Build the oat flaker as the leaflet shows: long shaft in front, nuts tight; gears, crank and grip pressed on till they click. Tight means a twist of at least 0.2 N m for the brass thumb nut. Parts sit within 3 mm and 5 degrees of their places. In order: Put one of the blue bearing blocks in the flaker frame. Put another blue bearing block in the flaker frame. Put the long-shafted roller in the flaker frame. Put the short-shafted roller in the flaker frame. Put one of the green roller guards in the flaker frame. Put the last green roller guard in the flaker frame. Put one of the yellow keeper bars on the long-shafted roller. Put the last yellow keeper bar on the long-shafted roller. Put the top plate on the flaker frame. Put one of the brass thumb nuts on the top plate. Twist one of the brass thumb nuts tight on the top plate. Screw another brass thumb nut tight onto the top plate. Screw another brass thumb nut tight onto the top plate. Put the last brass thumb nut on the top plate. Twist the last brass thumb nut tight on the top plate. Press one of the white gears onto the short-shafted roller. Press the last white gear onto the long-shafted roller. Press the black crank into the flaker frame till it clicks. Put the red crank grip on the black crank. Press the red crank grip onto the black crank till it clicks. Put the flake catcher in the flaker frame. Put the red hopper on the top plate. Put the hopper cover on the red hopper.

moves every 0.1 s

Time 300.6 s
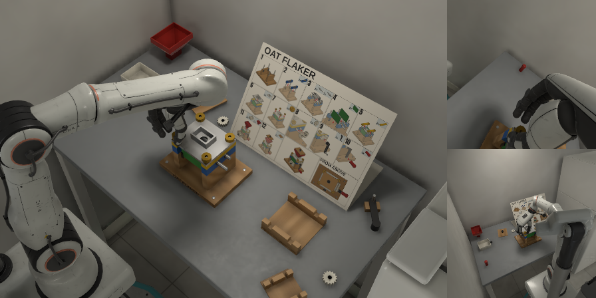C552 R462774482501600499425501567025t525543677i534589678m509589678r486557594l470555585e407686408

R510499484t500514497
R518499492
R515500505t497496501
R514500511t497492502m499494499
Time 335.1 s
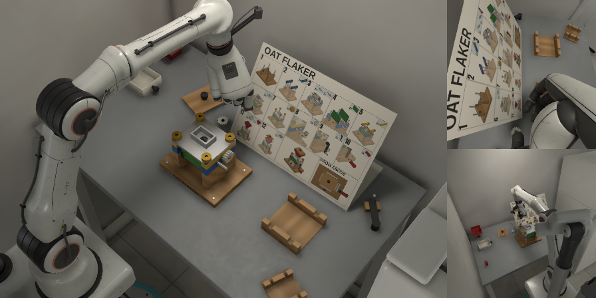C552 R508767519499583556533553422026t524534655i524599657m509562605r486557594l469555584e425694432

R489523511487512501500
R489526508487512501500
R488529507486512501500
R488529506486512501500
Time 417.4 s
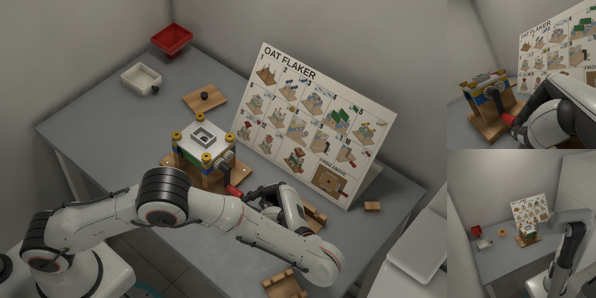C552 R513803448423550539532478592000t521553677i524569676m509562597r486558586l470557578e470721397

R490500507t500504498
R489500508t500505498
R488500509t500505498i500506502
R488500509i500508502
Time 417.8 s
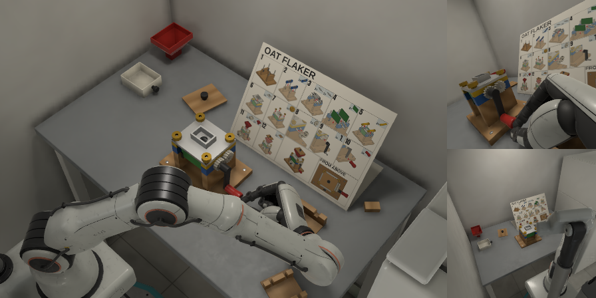C552 R513803448423550539532478592000t521549677i525565675m509562597r486558586l470557578e470721398

R487501510
R487500510t500507498i499511504
R486500510
R486500511t501508498i499514506
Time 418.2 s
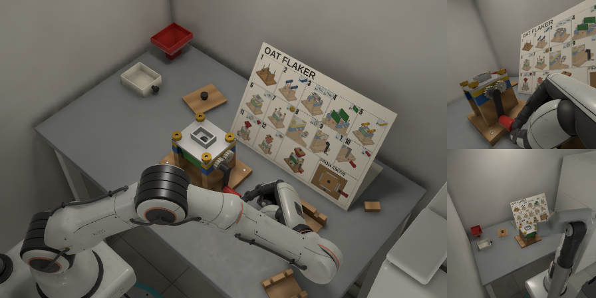C552 R512803449423551539531478592000t520545677i526559672m509562597r486558586l470557578e470720398

R486501511i499517506
R498499500500500500500
Rt501509497
R497500502
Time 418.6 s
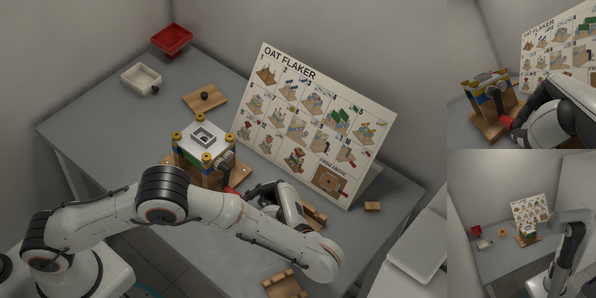C552 R512803449423551537530478593000t520548677i527563672m509562597r486558586l470557578e470721398

R495500503t501505498i499514505
Ri499515506
R495499503500501501500
hold
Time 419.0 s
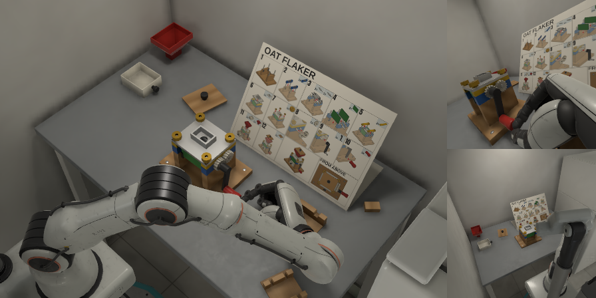C552 R512803449423551538531478593000t519548676i527563672m509562597r486558586l470557578e470721398

R496500502501501501500
R498500501
R499500500t501504499
hold
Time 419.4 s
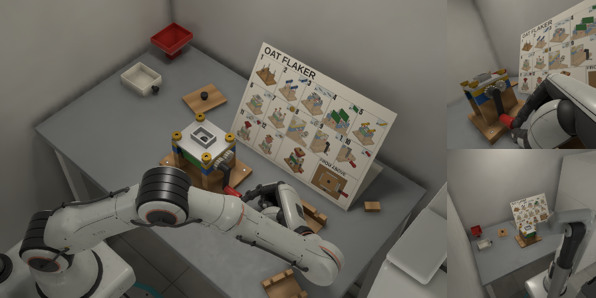C552 R512803448422550539531478592000t520549676i526566674m509562597r486558586l470557578e471722397

hold
Rt501503499
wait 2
R503499497499501500500
R507499493498502500500
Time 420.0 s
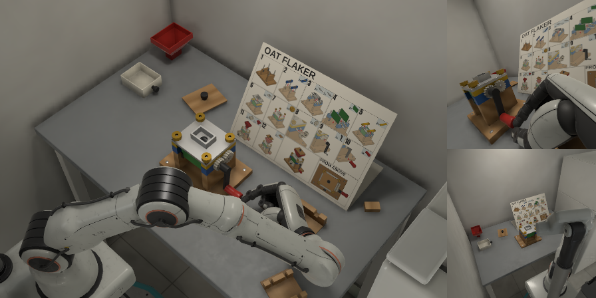C552 R513803447423550539532478592000t520551675i526571676m509562597r486558586l470557578e471722397

R506498493496505498500t501497501i499510503m500500502r500500501l500500501
R502497497493508495500t500488502i497516502m500500506r500500503l501499503
R499495499490511493500t500482501i496521500m500500508r500498505l501499506
R498495501489511493500t500486501r500498504
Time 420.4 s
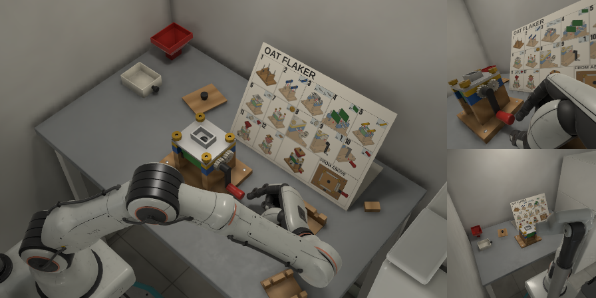C552 R516803446430558541541485590014t520541676i523591679m509562603r486557590l470556582e465715396

R497495501489511493500t500493500r499500503
R497495502489511493500t500499500r499501502l500500501
R497495502489511493500r500501502
R496496503489511493500
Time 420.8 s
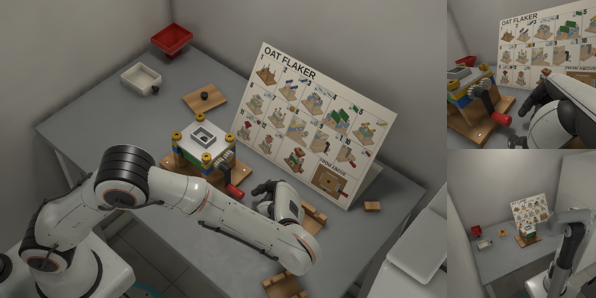C552 R516802447443571541554495584024t521535676i522599678m509562605r486557593l470556585e452703397

R495496504490511493500t501501500
R495497505491510493500
R494499506493507495500
R492501507495504497500
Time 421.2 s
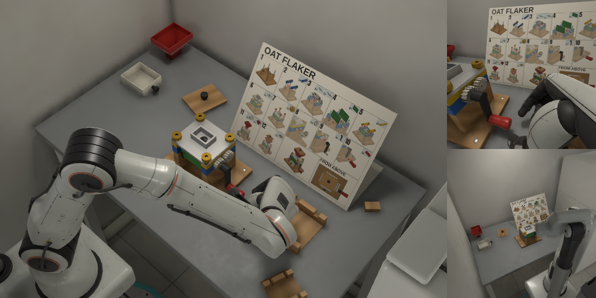C552 R515802448454580539565500576024t521535676i522599678m509562605r486557594l470556585e439695400

R494502505497502498500t500501500
hold
hold
hold
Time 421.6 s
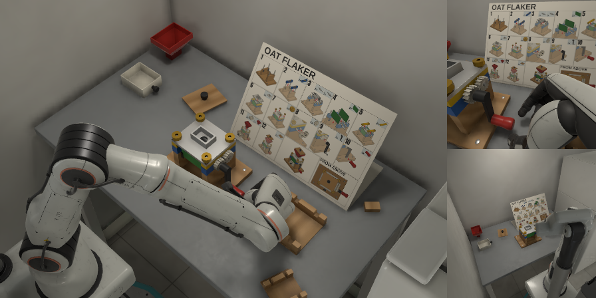C552 R513802450457582538567501574023t521536676i522599678m509562605r486557594l470556585e436693401

R499499500
hold
R500499500
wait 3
R494499504
R488499508
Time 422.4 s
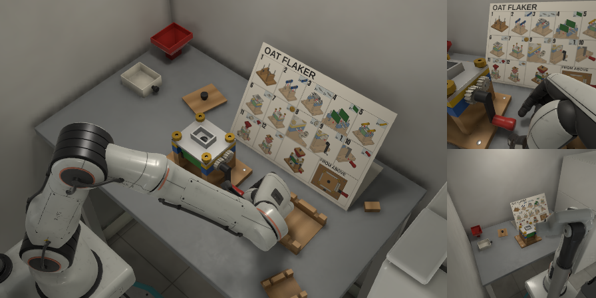C552 R512802451457582538567501574023t521536676i522599678m509562605r486557594l470556585e436693401

R486499509500500499500
R488499508
R492499505
R497499502500499500500
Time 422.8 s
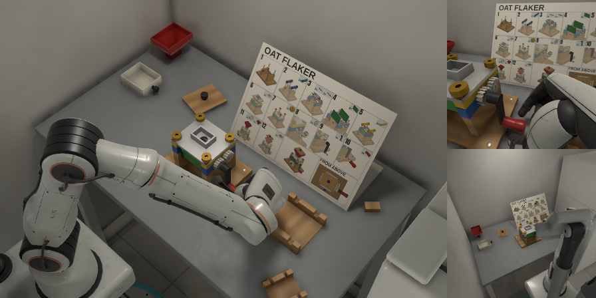C552 R508802454458583537567501574023t521536676i522599678m509562605r486557594l470556585e432692402

hold
R500499500500500500500t500501501i499499500
Rt500503501i499497500
Rt500504500
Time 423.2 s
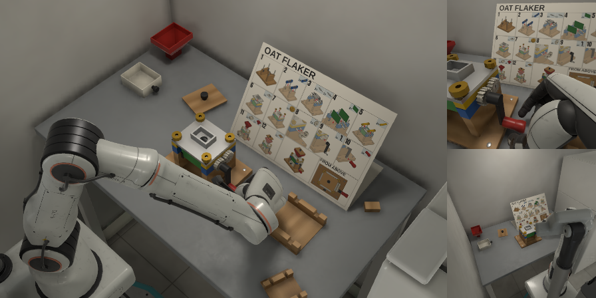C552 R508802454458583537567501574020t521538677i521597678m509562605r486557594l470556585e432692402

Rt500506500i500496500
Rt500505500i500496500
Rt500504500
Rt500505500i501496500
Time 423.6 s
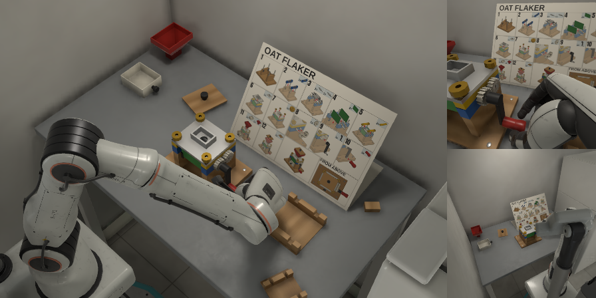C552 R508802454458583537567501574012t522544677i521593679m509562605r486557594l470556585e432692402

Rt500505500i501496500
Ri500496500
Rt500505500i500496500
Rt500502499i500499499
Rt500505498i500495498m500500498r500500498l500500498
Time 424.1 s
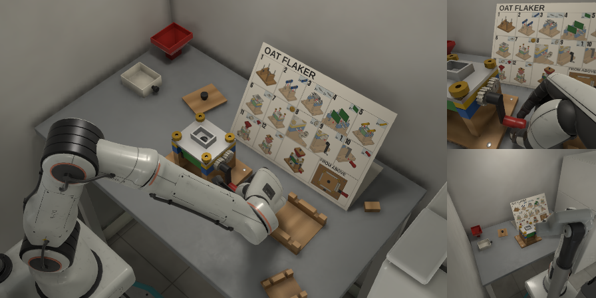C552 R508802454458583537567501574007t522548677i522590679m509562605r486557594l470556585e432692402

R499500500t500507497i501492497m500499495r500500496l501500496
Ri501492498r500500496
Rm500500495r500500496l501501496
Rm500500495r500500496l501501496
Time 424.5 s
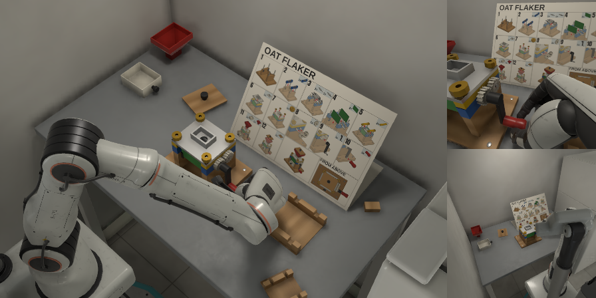C552 R508802454458583537567501574006t522548676i522589678m509562599r486557588l470556580e432692402

Rr500500496
Rm500500496r499501496l500501497
Rm500500496r499501496l500501497
hold
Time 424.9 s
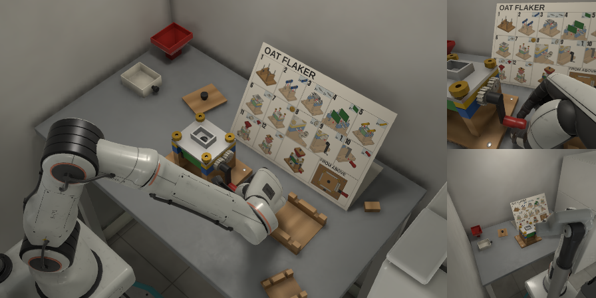C552 R508802454458583537567501574006t522548676i522589678m510562594r486558583l470558575e432692402

R500499500m500500496r500501497l500501497
R501499501
Rm500501497r500502498l500501498
R500499501
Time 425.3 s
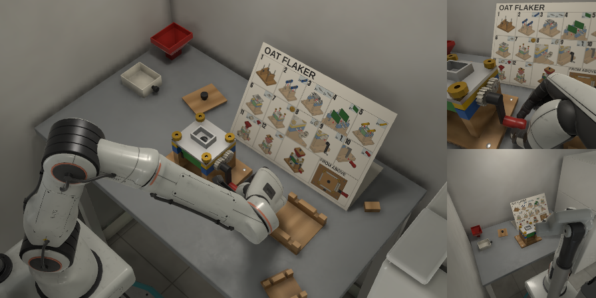C552 R508802454458583537567501574006t521548676i522589678m510562590r486559581l469559573e432692402

R500499500m500502499r499502498
hold
hold
hold
hold
R500499499
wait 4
R501499499
hold
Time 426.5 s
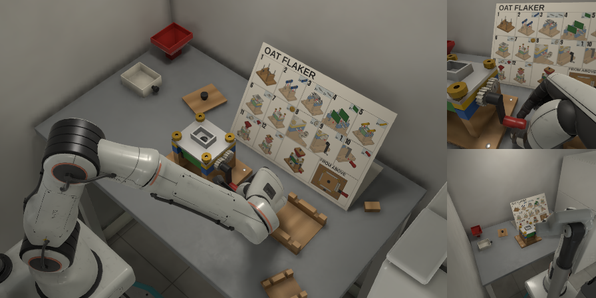C552 R509802454458583537567501574007t521548676i522589678m510564589r485560580l469559572e432692402

R501499499
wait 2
Rt500504499i500496499
Rt499500500i499500500
Rt500499500i500501500
R500499499t500498500i500502500
Rt500498500i500502500
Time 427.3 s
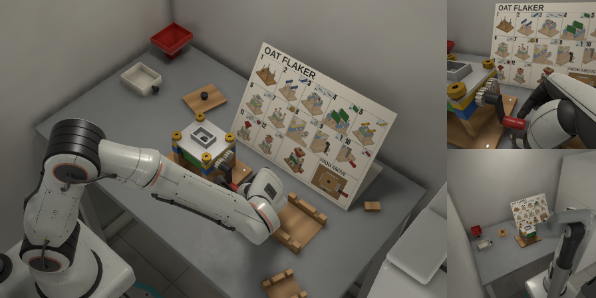C552 R509802454458583537567501574010t522546677i522591678m510564589r485560580l469559572e433692402

Rt500497500i500503500
Rt500494500i500504500m500498504r500500504l501498503
Rt500494500i500502500m500496506r500498505l501496505
Rm499497511r501496506l501497507
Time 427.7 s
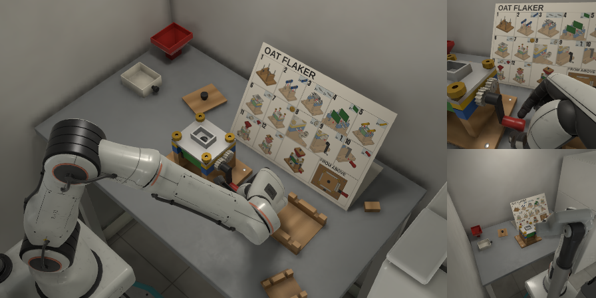C552 R509802454458583537567501574015t521542677i522594678m510562592r486560582l469558574e433692402

Rm499500509r500498508
Rm500501505
Ri499500500m500500503r500501505l501500502
Rm500500503r500500503l501500502
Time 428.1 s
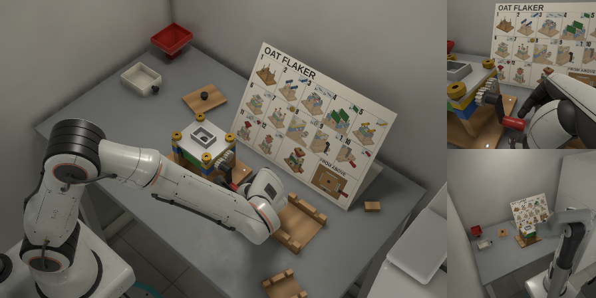C552 R509802454458583537567501574017t521539676i522595678m509560601r486557591l469556581e433692402

Rr500500503l501500502
Rm500501502l500500503
R502498497m500501502
R506494493
R509491491
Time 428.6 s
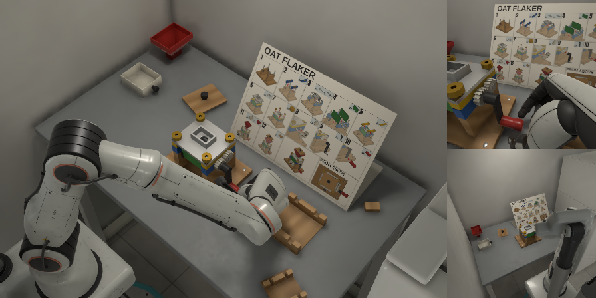C552 R510801453458583537567501574018t521539676i521595678m509561605r486557594l469555584e433692402

R511489489
R509492491
R504496495
hold
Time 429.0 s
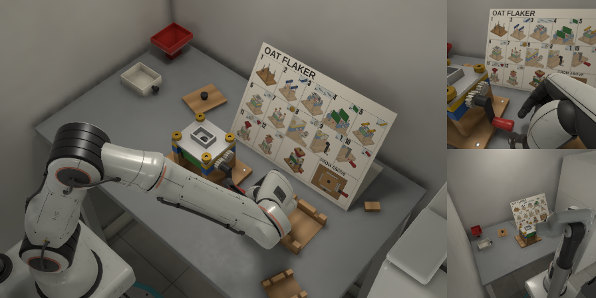C552 R514798449458583537567501574018t521539676i521595678m509561605r486557594l469555584e434693401

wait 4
R499499501
hold
hold
hold
Rt500498501i500502501m499501502
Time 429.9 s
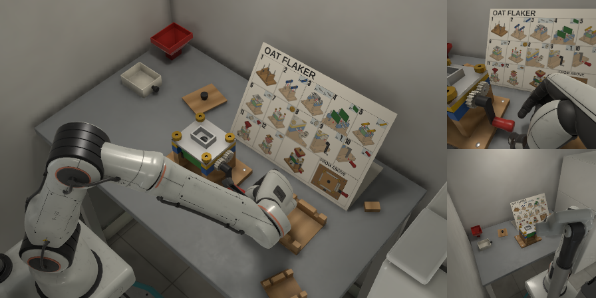C552 R514798449458583537567501574018t521539677i521595678m509561605r486557594l469555584e434693401

Rt500487503i500516503m499501516
Rt500468503i503532503m497520549
Rt500456499i508541499m497552565
Rt500460495i507533496m499580550
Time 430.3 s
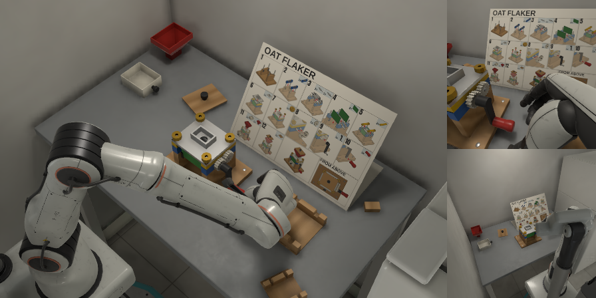C552 R514798449458583537567501574094t521500679i527635680m506596668r486557594l469555584e434693401

Ri509521495m503558521
Rt500490498i506509498m503535503
Rm502514500
hold
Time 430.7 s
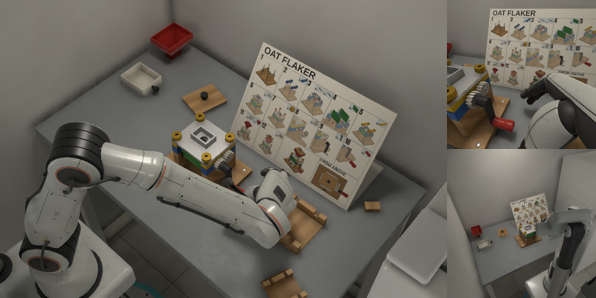C552 R514798449458583537567501574136t521484675i534649677m509647678r486557594l469555584e434693401

hold
R496489504499500499500t500505502i500492501m500493500
R493476509498500498500t500511502i500486501m500489500
R489462514497500497500t500512501i500487500m500489500
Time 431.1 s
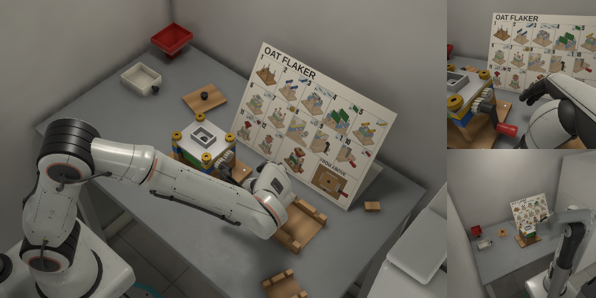C552 R513794451459584536567501574131t521489676i534639678m509642678r486557594l469555584e430691402

R487455517497500496500t500511501i500489500m500488500
R485452520497499496500t500507500i500496500m500489500
R484452523497499496500i500495500m500495500
R481458528496499496500t500502498m500497500
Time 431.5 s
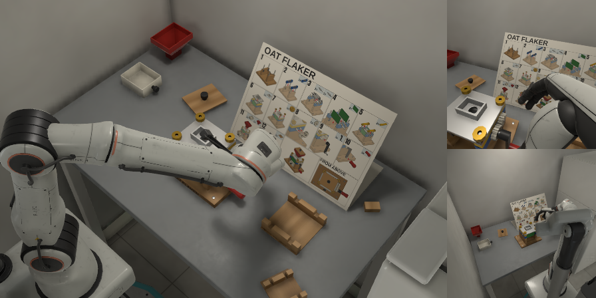C552 R506772461465588531567500575107t521501677i534628678m509629678r486557594l469555584e413686403

R477465532496500496500t500497500i500499500
R473473538497500496500t500503500i500497500m500496499r500500498l501500499
R471483541497499496500t500504500i500499500m500499500r499500500l501500500
R470491544497499496500t500503499r500500501
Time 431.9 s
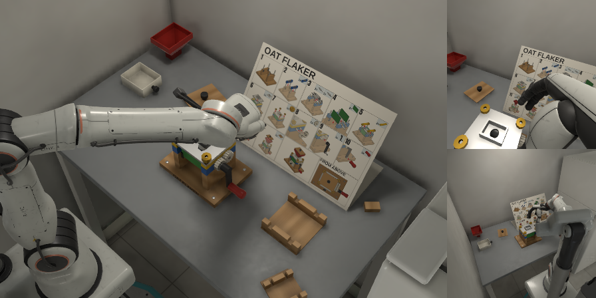C552 R495762477471592525566501575101t521504677i534626678m509627678r486557593l470555584e399685402

R469496545497500496500t500503499i500501500r500500501l500500501
R469498545498500496500t500502500i500499500m500498500r500500499l501500500
R469499544498500497500i500501500m501500500r500500499l500500501
R470500544498500497500m500501500r500499500
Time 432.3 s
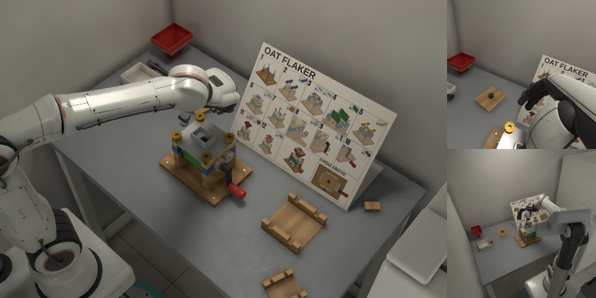C552 R482761497476595520566501575099t521506677i534627678m509626678r486557593l470555585e394686399

R470500545498500496500i500501500m500501500r500500501
R469499546498500496500
R469499545498500496500l501500500
R469500545497500496500
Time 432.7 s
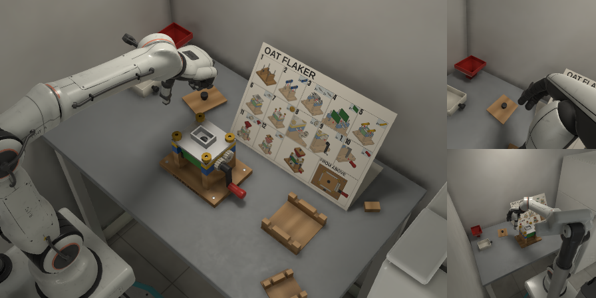C552 R468761516482597515566501575100t521506677i534627678m509627678r486557594l470555585e396685399

R470501544497499496500
R470500544498499497500
R470500545498500497500
R470503544498500496500
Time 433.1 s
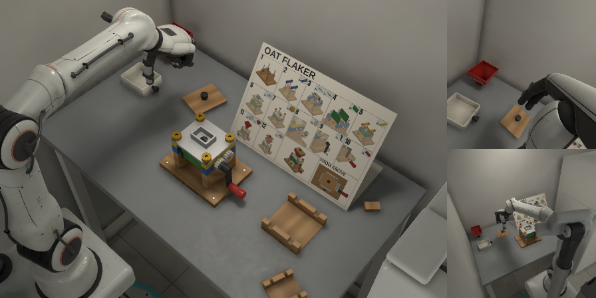C552 R455762535488599510566501575100t521506677i534627678m509627678r486557594l470555585e401685406

R470508543498500496500
R472516541497500496500
R475525538497500496500
R478534532497499496500
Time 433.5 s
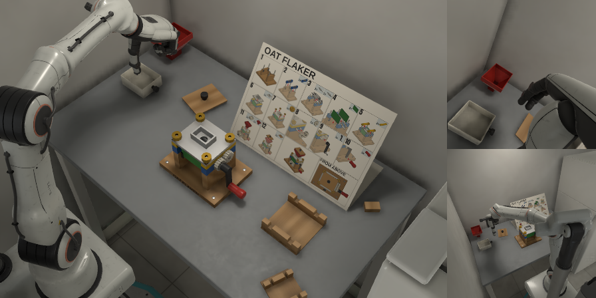C552 R445769551494600505566501575100t521506677i534627678m509627678r486557594l470555585e404687421

R481540526498499497500
R484544522498500497500
R487543519498500496500
R491537513
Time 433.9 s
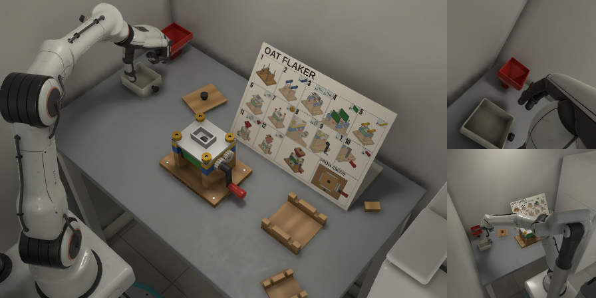C552 R436789562500600499565501576100t521506677i534627678m509627678r486557594l470555585e404692435

R495528507500500499500
R499515501
hold
hold
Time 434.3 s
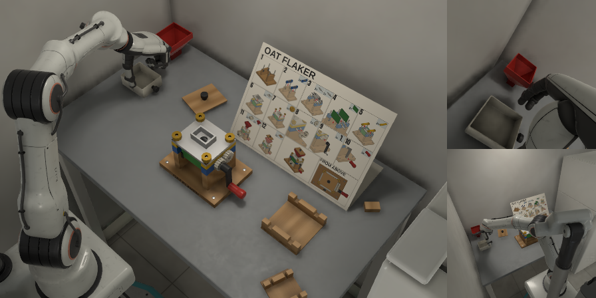C552 R436795564500600499565500576100t521506677i534627678m509627678r486557594l470555585e404694439

hold
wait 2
R501498498
R502498497
hold
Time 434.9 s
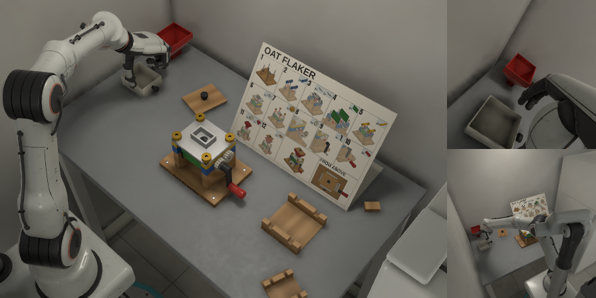C552 R436795564500600499565500576100t521506677i534627678m509627678r486557594l470555585e404693439

hold
hold
R500506499
R500513499
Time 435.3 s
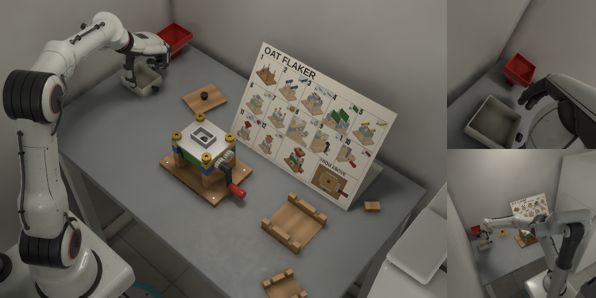C552 R436796563500600499565500576100t521506677i534627678m509627678r486557594l470555585e405693439

R499517499
R499515499
R500513499
R501511498500499499500
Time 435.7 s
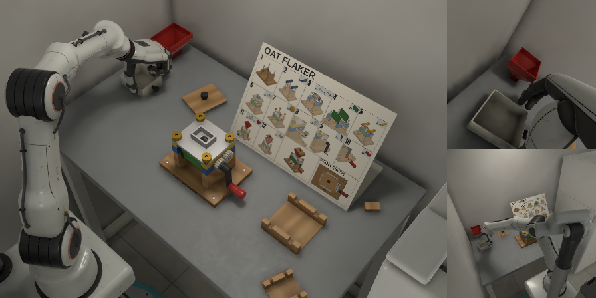C552 R436803563500600499565500576100t521506677i534627678m509627678r486557594l470555585e405695442

R500506498
R500501499500500500500
hold
Rt500502500i500497500m500497500
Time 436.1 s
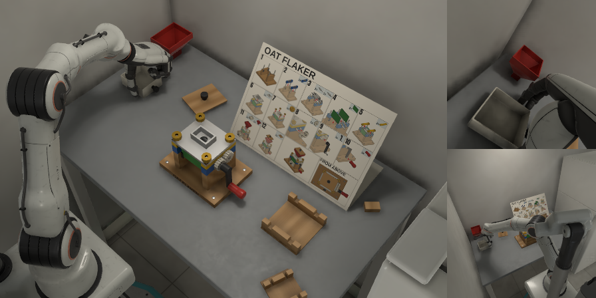C552 R436805563501600499565500576100t521506677i534627678m509627678r486557594l470555585e405695442

Rt500504500i500495500m500495500
Rt500504500i500495500m500495500
Rt500504500i500495500m500495500
Rt500504500i500495500m500495500
